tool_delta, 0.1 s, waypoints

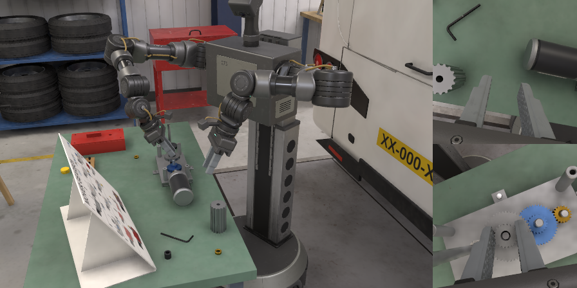R -174 713 1372, 53 85 4, 7 0 -100, 24. L -29 627 1101, -41 91 -10, -24 0 97, 31. Base. Camera 1633, 0 45 90, 100 1 0

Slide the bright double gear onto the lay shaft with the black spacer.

R492500511500500500476 L501501500501500500500 B500500500
